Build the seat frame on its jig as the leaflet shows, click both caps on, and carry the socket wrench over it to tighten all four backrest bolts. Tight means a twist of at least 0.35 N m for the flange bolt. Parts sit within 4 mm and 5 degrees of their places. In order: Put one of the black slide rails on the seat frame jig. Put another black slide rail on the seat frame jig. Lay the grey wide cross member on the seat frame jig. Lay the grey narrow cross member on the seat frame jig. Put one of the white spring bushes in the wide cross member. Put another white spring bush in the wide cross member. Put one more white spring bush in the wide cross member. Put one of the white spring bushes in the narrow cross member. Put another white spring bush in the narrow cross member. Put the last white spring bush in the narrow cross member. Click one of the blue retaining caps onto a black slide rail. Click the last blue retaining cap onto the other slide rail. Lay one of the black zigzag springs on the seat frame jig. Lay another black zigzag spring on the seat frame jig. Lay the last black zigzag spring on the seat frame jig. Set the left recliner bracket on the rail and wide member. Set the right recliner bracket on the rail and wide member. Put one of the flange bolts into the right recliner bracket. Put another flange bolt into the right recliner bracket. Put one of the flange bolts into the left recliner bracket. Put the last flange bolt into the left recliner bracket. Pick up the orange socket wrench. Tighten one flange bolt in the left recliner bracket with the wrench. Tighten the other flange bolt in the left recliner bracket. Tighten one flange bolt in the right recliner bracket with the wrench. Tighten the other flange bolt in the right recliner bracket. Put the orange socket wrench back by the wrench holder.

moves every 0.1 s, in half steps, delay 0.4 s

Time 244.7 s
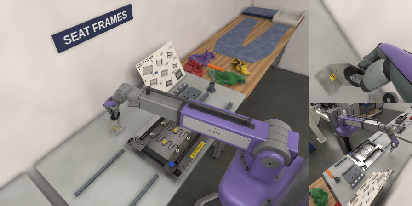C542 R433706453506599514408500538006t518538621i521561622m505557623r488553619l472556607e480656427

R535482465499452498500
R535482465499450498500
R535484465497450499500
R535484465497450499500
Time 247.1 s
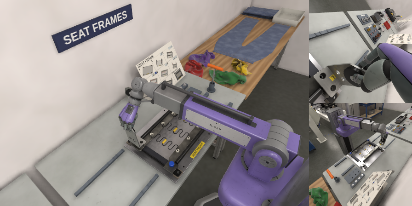C542 R460701421488599506456501410006t517537621i521560622m505557623r488553619l472556607e497652431

hold
hold
Rt500542471i498472488m500483490r501494497
R503496501
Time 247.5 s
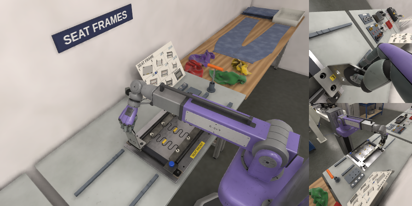C542 R460705421490599506457501410006t517537621i521560622m505557623r488553619l472556607e496655431

R503502501
R503504501
R504506500
R504508500502500499500
R503492501500500500500
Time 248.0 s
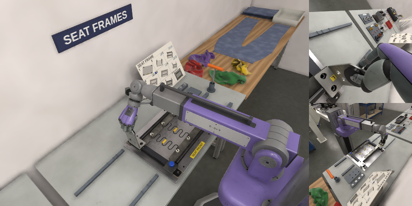C542 R460705421490599506457501410006t516537621i521560622m503556623r488553619l472556607e496655431

hold
hold
hold
hold
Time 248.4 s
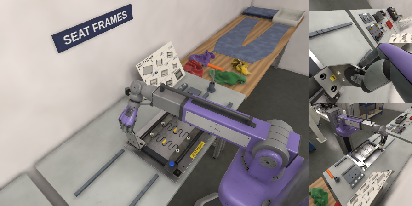C542 R460705421489599507457502410006t515538621i521561622m503557622r488554619l472556607e496655431

Rt500542472r500494498
R504492500
R504490500499502498500
R507490501r501492497
R506490499499502498500
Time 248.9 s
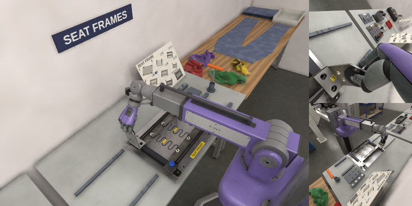C542 R460705421490599506457501410006t515537621i521560622m503557622r488554619l472556607e496655431

R504492500
hold
hold
hold
